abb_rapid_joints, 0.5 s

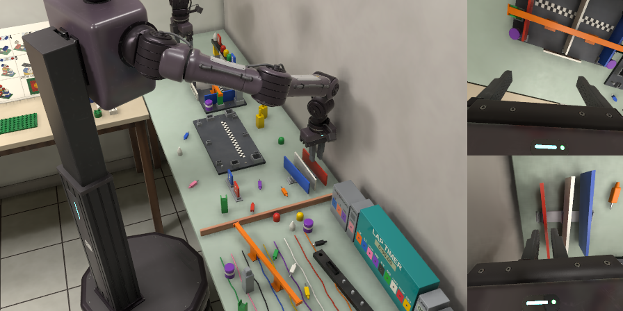R joints 68 48 -95 58 -64 -2 29, 533 -400 856, 0 0 -100, -95 30 0, 19. L joints 100 46 -125 77 -64 13 112, 548 346 974, 0 0 -100, -18 -98 0, 110. Torso joints 845. Base. Camera -514 -1220 1963, 49 59 -64, 75 -66 -3
T_ROB_R: MoveAbsJ [68.5,47.7,-94.8,58.3,-64.3,-1.8,28.5], vmax, fine, tool0;
T_ROB_R: g_MoveTo 19.0;
T_ROB_L: MoveAbsJ [100.4,45.5,-125.4,76.8,-64.0,13.2,111.6], vmax, fine, tool0;
T_ROB_L: g_MoveTo 110.0;
Set_torso [844.6];
Set_base [0.0,0.0,0.0];

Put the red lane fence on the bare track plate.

T_ROB_R: MoveAbsJ [65.9,44.9,-95.3,53.7,-61.5,-1.0,27.2], vmax, fine, tool0;
Set_base [-0.1,-0.1,0.0];
